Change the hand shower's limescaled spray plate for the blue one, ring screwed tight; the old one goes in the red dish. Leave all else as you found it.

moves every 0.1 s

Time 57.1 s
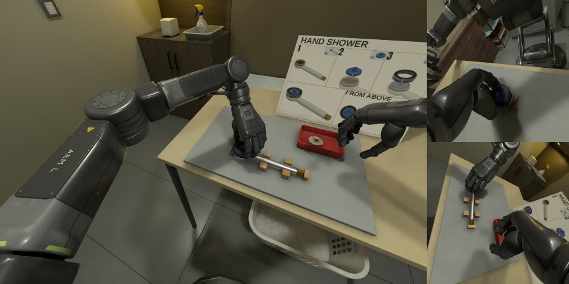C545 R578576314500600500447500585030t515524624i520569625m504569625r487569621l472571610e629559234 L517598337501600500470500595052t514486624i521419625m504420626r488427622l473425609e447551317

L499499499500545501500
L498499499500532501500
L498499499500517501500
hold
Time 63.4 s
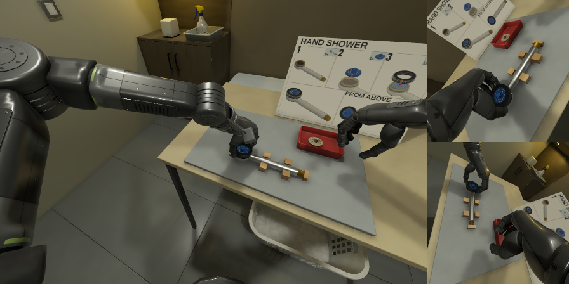C545 R578576314500600500447500585030t515524624i520569625m504569625r487569621l472571610e629559234 L517598336499600500416499446052t514487624i521418625m504421625r488427622l472425609e422528310

L499499500500536499500t502476496
L499498500500536499500
L499498499500539500500
L499499499500541500500
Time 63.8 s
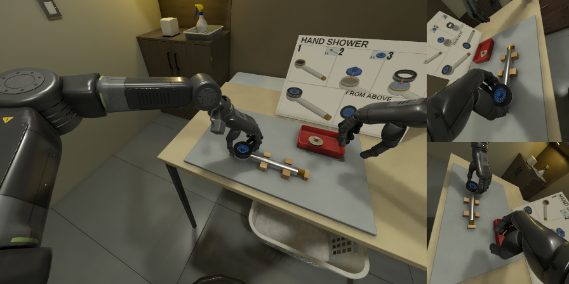C545 R578576314500600500447500585030t515524624i520569625m504569625r487569621l472571610e629559234 L517598336499600500400499495052t514487624i522418625m504421625r488427622l472425609e419539312

L499499499500544500500e518529510
L498499499500550500500
L499499499500555500500e543519510
L499499499500558499500
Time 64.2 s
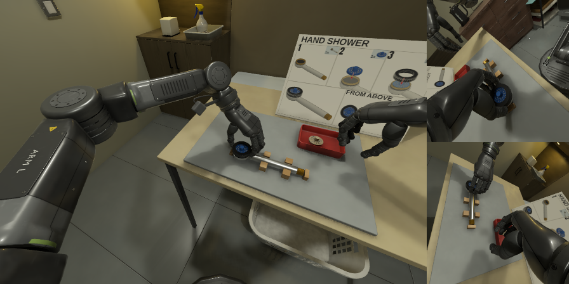C546 R578576314500600500447500585030t515524624i520569625m504569625r487569621l472571610e629559234 L516598336499600500422500562052t515487624i522418625m504421625r488427622l472425609e430549316

L499499499500558499500e560507504
L499499499500558500500
L499499499501554501500
L498499499500544501500e550497492
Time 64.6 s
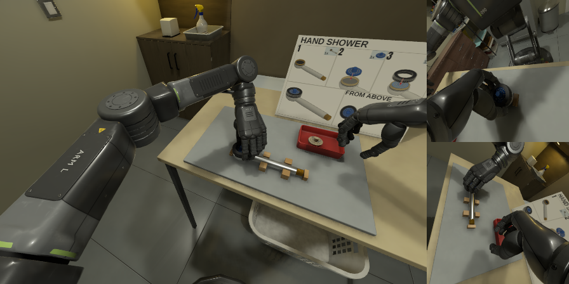C545 R578576314500600500447500585030t515524624i520569625m504569625r487569621l472571610e629559234 L517598336500600499488501599052t515487624i522418625m504421625r488427622l472425609e453552317

L498499499500531501500
L498498500501516500500
hold
hold
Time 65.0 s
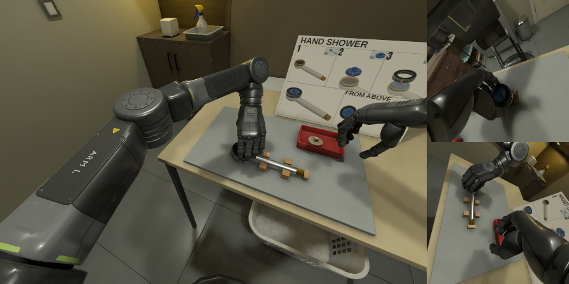C545 R577576314500600500447500585030t515524624i520569625m504569625r487569621l472571610e629559234 L516599336500600499509501600052t515487624i522418625m504421625r488427622l472425609e462551315

hold
Lt502484498i499511499m500506499
Lt500496500i500503500m500501500
Lt500501500i500499500m500499500r500499500l500499500
L498499499500497500500t500501500i500499500m500499500r500498500l500498500
L498499499500488500500t500502500i500498500m500498500r500497500l500497500
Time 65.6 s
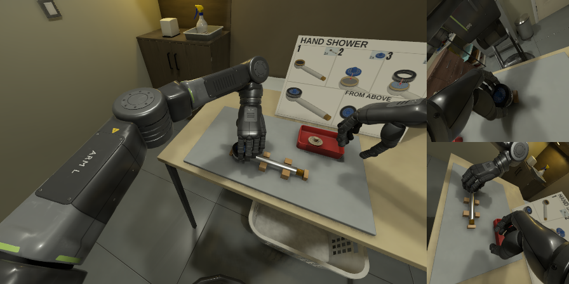C545 R577576314500600500447500585030t515524624i520569625m504569625r487569621l472571610e629559234 L516599336500600500505500600056t514489624i522416625m504419626r488426622l472423609e461551315

L498499499500477500500t501502500i500498500m500498500r500497500l500497500
L498499499500462500500t501507500i500494500m500493500r500491500l500491500e461501506
L499499499500450500500r500487500l500488500
L499498499500443500500t500504500i500497500e440498502
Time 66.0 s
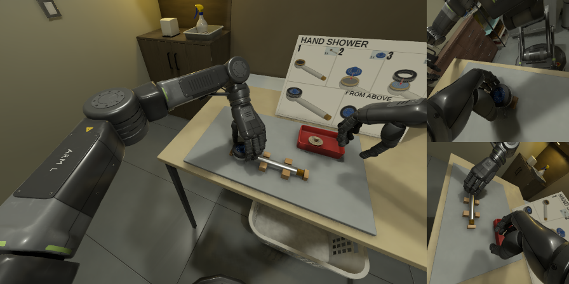C545 R577576314500600500447500585030t515524624i520569625m504569625r487569621l472571610e629559234 L516599336499600500459499591067t515494625i522411625m504413626r488417622l472414609e447551317

L499498499500442500500t500501500i499500500
L499498499500443499500l500499500e444489493
L499500499500444499500
L500499499500449499500t500499500e466471489
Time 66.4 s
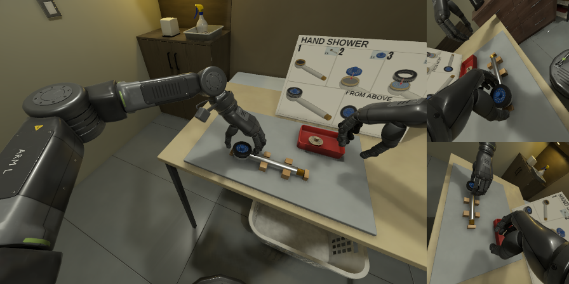C545 R578576314500600500447500585030t515524624i520569625m504569625r487569621l472571610e629559234 L516598336499600499403499524069t515495624i521411625m504411626r488412622l472410609e425547315

L500499499501455499500
L499499499501459499500
L499499498500462499500e500461490
L500498498500465500500
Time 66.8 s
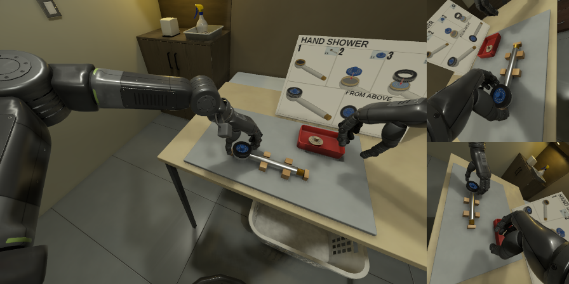C545 R578576314500600500447500585030t515524624i520569625m504569625r487569621l472571610e629559234 L516598336500600500405500468068t515495624i521411625m504411626r488412622l472410609e420532311

L500498499500466500500e512469492
L499500499500465500500e509491499
L499500499500462500500e508509506
L499499500500459500500e514516510
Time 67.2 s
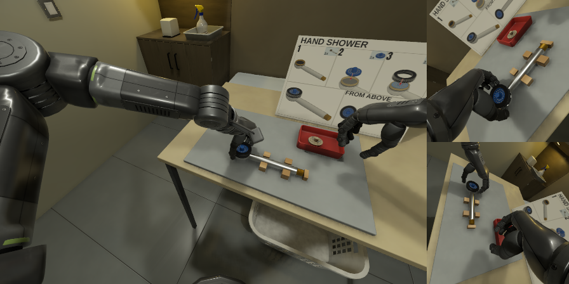C545 R578576314500600500447500585030t515524624i520569625m504569625r487569621l472571610e629559234 L516598336499600500433499426068t515495624i521411625m504411626r488412622l472410609e424526310

L499499500500454500500
L500498499500447500500
L501498499500443500500
L500499499500442501500e555495500
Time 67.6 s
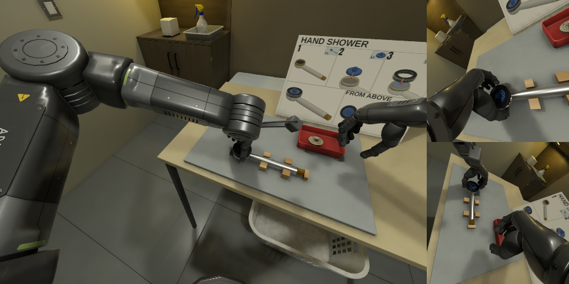C545 R578576314500600500447500585030t515524624i520569625m504569625r487569621l472571610e629559234 L516598336500600500491500400068t515495624i521411625m504411626r488411622l472410609e437527312

L499500499500442501500
L498499499500442501500e553501496
L498500498500442501500
L499499498499442501500e544512495
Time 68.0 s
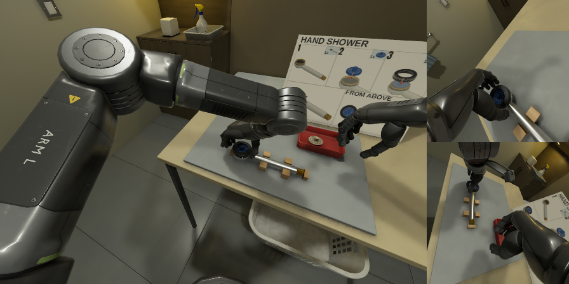C545 R578576314500600500447500585030t515524624i520569625m504569625r487569621l472571610e629559234 L516598336500600501573500432068t515495624i521411625m504411626r488411622l472410609e457527311

L500499498499443500500
L500499499499444500500e529532501
L499500499499453501500e522527500
L497500499499465501500e517511497
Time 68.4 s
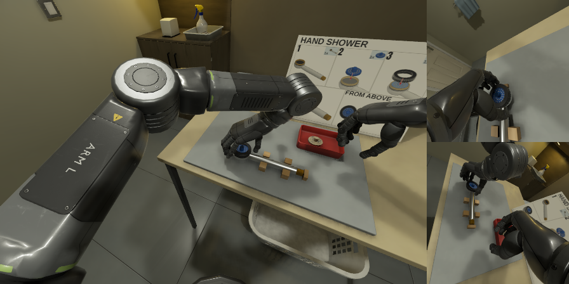C545 R577576314500600500447500585030t515524624i520569625m504569625r487569621l472571610e629559234 L516598336500600499600500498068t515495624i521411625m504411626r488411622l472410609e469537311

L498498499501481500500
hold
L499499499500499500500
hold
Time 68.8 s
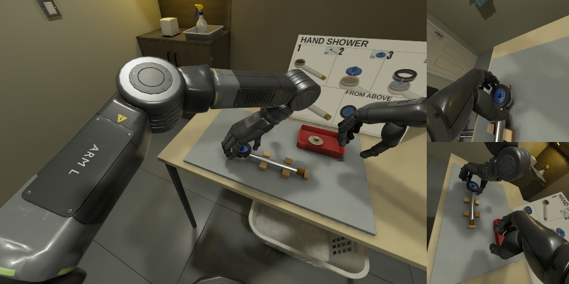C545 R577576314500600500447500585030t515524624i520569625m504569625r487569621l472571610e629559234 L516598336499600500600501509068t515495624i521411625m504411626r488411622l472410609e471537310

hold
Lt500498500i500503500m500502500r500502500l500501500
Lt500493500i500508500m500508500r500507500l500507500
L498499498500501500500t500489500i500512500m500512500r500511500l500510500
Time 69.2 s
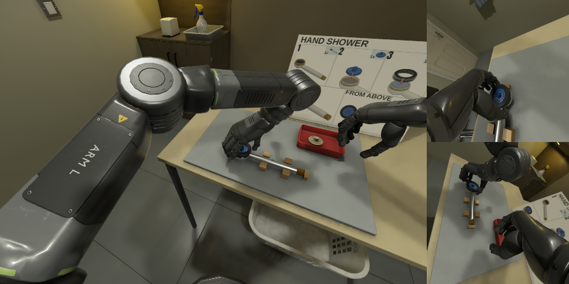C546 R577576314500600500447500585030t515524624i520569625m504569625r487569621l472571610e629559234 L516598336499600500600501509059t515491624i521416625m504416626r488416622l473416610e472537310

L498499499500503500500t501495500i500502500m500501499r500506500l500504499
L499499499500512499500t501486499i500506500m500501499r500503500l500501499
L499499499500523499500t502473495i500513498m500504498e490501504
L499499499500538500500t502466492i500519498m500508499e486487501
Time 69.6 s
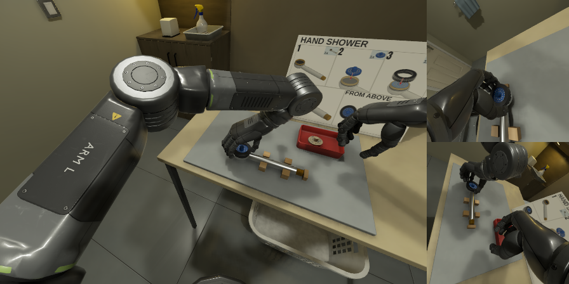C545 R577576314500600500447500585030t515524624i520569625m504569625r487569621l472571610e629559234 L516599336500600500599500486053t516485624i521417625m504418625r488421622l473419609e469536311

L498499500500550500500i500519497e482473498
L498499500500556500500t502466491i500524496m501512498r500505500l500504500
L497499500500557500500
L498500500500557500500t500468492i500523496e461487503
